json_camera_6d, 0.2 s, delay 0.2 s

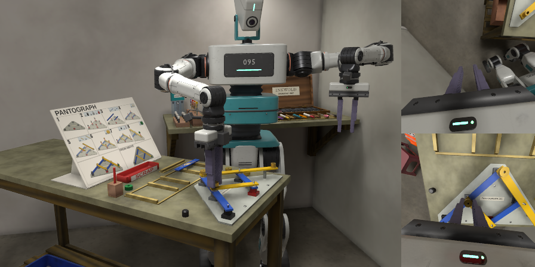R 42 146 1057, 3 98 22, 60 -19 78, 24. L 527 -17 1269, 2 98 22, -94 -6 33, 31. Base. Camera 435, -2 -98 -22
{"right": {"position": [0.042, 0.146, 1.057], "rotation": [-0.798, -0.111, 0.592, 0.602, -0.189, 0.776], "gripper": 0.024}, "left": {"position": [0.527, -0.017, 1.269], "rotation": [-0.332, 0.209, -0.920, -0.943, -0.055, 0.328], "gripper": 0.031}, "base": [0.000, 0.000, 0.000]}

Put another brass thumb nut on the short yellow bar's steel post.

{"right": {"position": [0.042, 0.149, 1.058], "rotation": [-0.787, -0.113, 0.606, 0.616, -0.184, 0.766], "gripper": 0.034}, "left": {"position": [0.527, -0.017, 1.269], "rotation": [-0.332, 0.210, -0.920, -0.943, -0.055, 0.328], "gripper": 0.031}, "base": [0.000, 0.000, 0.000]}
